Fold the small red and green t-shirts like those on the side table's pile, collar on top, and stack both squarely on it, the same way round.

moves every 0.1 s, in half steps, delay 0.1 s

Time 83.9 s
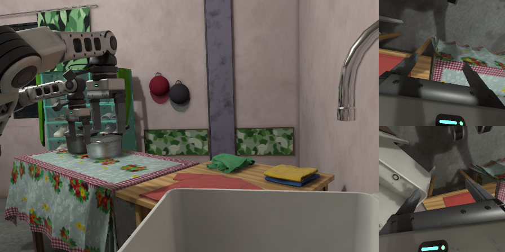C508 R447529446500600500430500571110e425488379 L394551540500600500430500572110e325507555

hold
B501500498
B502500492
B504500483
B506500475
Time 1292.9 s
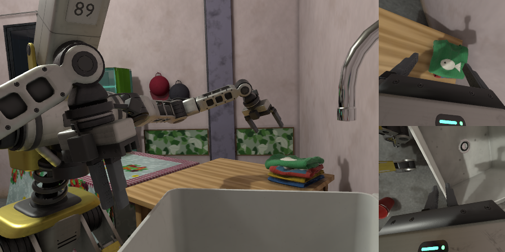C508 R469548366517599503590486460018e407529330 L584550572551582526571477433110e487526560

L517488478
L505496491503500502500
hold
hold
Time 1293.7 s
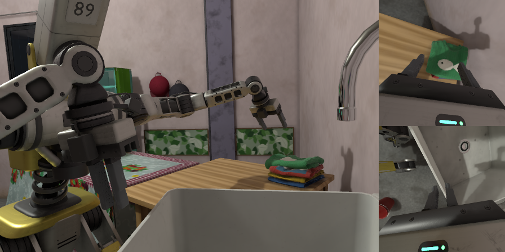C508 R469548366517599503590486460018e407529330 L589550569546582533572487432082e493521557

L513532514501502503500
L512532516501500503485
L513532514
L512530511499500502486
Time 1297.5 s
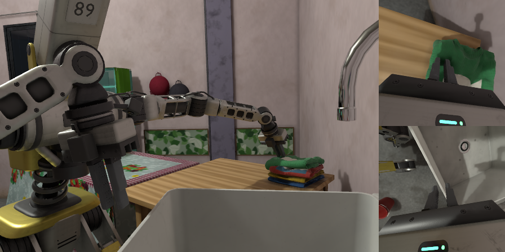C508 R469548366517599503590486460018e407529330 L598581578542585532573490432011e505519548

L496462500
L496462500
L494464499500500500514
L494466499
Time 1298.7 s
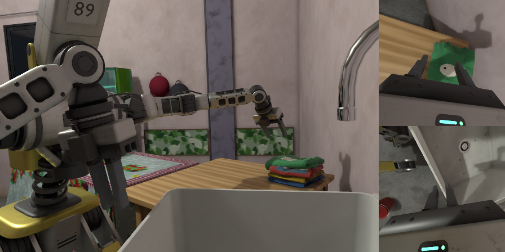C508 R469548366517599503590486460018e407529330 L592558574544584532572488432068e496520555

L478468483501500498514e482514508
L477468480e484516507
L475468479501500498515
L474466478499500497500
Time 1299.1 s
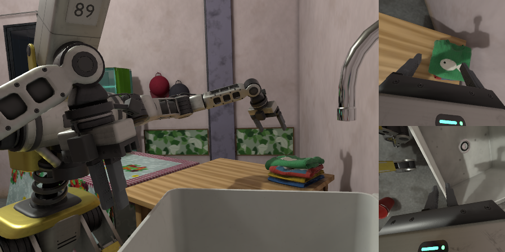C508 R469548365516599503590486460018e407530330 L586551570545583533572487432095e492522558

L474470481499498497500
L485482487
L496494495500500500500
L500500500
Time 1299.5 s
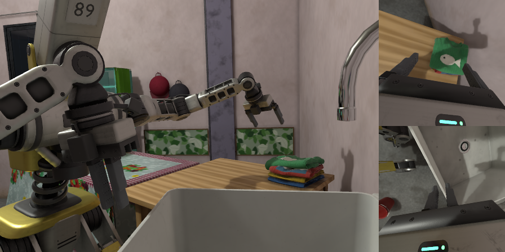C508 R469548366517599503590486460018e407529330 L581544566547582533572486432110e489524559

hold
hold
hold
L501500498
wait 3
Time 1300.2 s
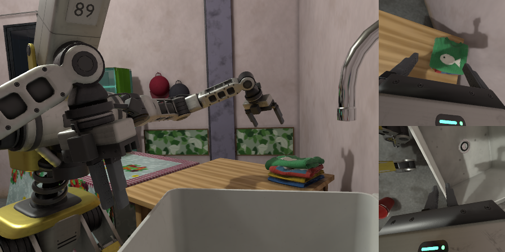C508 R469548366517599503590486460018e407529330 L582544566547582533572486432110e489524559

R500500500500500500512 L479500492500502500500
R500500500500500500523 L459498488
L450498487498502499500
R500500500500500500512 L452498486498504499500
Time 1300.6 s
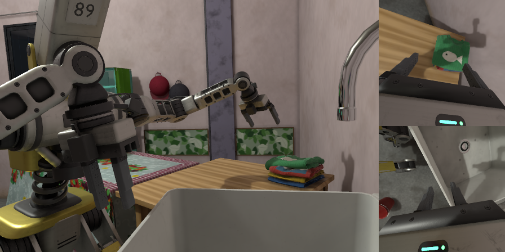C508 R469548366517599503590486460041e407529330 L576544564547582532571486431110e486526561

L452500486498504499500
R500500500500500500511 L452500486498504499500e464524510
L452500486498504499500e466530506
R500500500500500500511 L452498486498504499500e466524506
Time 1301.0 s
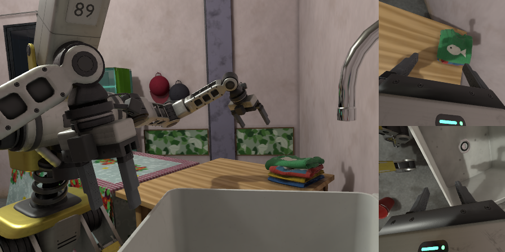C508 R469548365517599503590486460064e407529330 L565544561549582530569484429110e477530564

L452498486498502499500e466518506
R500500500500500500512 L452500486498502499500e465518505
L453500485498504499500e466518503
R500500500500500500511 L452498486498504499500e467522502
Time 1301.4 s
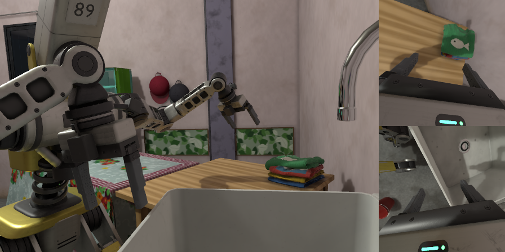C508 R469548365516599503590486460087e407529330 L555544558551581528567482428110e470535565

R500500500 L452498486498504499500
R500500500500500500512 L452500486e461508503
L451500485497502501500e456498505
L455498486497504501500e456498505
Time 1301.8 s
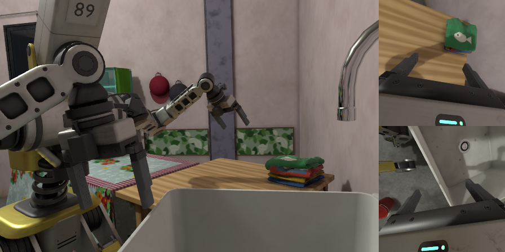C508 R469548366516599503590486460110e407529330 L544543555553581526565481427110e462539565

R500500500 L473500491e473496503
L492500498500500500500
L500500500
hold
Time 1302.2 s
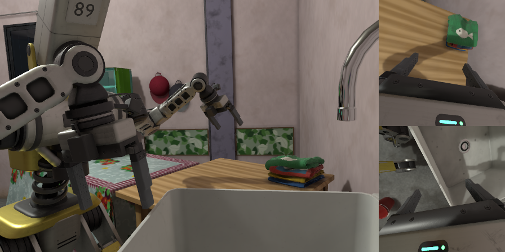C508 R469548365516599503590486460110e407529330 L539543554553581525564480426110e456538566

hold
hold
hold
hold
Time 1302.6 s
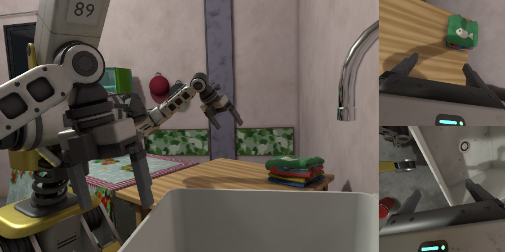C508 R469548366516599503590486460110e407529330 L539543554553581525564480426110e456538566

hold
hold
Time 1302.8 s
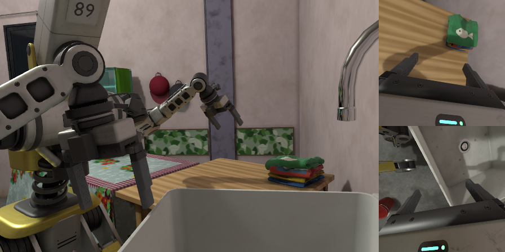C508 R469548366516599503590486460110e407529330 L539543554553581525564480426110e456538566

hold
hold
hold
hold
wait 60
done
